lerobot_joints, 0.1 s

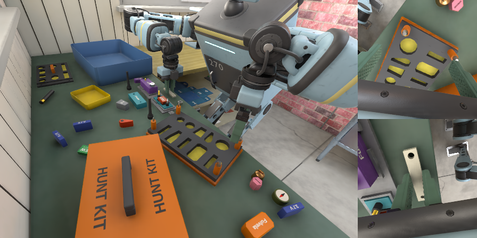R joints 128 35 -101 137 87 -82 12, 336 -114 19, 0 0 -100, -100 1 0, 17. L joints 125 71 -73 130 103 -104 0, 382 314 138, -1 1 -100, 87 49 0, 110. Torso joints 321. Base. Camera 728 496 419, -48 -62 -62, -83 56 7
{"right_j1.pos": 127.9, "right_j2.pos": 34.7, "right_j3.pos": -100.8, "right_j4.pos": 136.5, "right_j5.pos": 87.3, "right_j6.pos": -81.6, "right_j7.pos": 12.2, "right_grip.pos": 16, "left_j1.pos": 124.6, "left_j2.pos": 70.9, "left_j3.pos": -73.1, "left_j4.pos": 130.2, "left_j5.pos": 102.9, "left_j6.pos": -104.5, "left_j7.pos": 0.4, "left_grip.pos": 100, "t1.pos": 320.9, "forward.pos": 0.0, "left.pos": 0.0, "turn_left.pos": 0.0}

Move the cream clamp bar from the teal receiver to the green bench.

{"right_j1.pos": 127.1, "right_j2.pos": 34.6, "right_j3.pos": -101.4, "right_j4.pos": 136.4, "right_j5.pos": 86.1, "right_j6.pos": -81.3, "right_j7.pos": 12.3, "right_grip.pos": 0, "left_j1.pos": 124.6, "left_j2.pos": 70.9, "left_j3.pos": -73.1, "left_j4.pos": 130.1, "left_j5.pos": 102.9, "left_j6.pos": -104.5, "left_j7.pos": 0.4, "left_grip.pos": 100, "t1.pos": 320.9, "forward.pos": 0.0, "left.pos": 0.0, "turn_left.pos": 0.0}
